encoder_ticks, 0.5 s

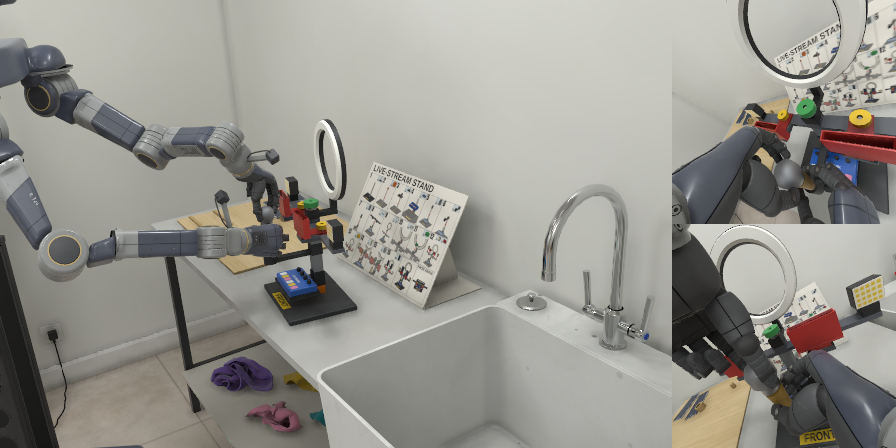R joints 23 39 -61 55 106 -30 -6, 610 33 203, -6 91 -42, 100 6 0, 18, tips 15 29 124, 20 62 126, 4 62 125, -13 57 122, -27 58 109. L joints -16 64 -42 42 1 -106 101, 611 37 263, 0 0 -100, -41 -91 0, 40, tips 14 -19 124, 23 -74 125, 7 -74 125, -10 -40 66, -21 -39 59. Torso joints 743. Base. Camera 805 -1560 828, -1 93 -36, 100 -1 -8
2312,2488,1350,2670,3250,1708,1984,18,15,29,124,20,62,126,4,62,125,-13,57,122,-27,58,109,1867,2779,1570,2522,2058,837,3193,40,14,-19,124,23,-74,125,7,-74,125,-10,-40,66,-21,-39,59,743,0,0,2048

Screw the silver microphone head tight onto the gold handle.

2314,2488,1348,2672,3249,1708,1987,3,16,62,110,20,40,117,4,53,121,-12,50,119,-27,58,109,1942,2718,1530,2680,2060,890,3031,19,16,-34,121,23,-67,124,6,-68,123,-10,-40,63,-20,-40,56,743,0,0,2048
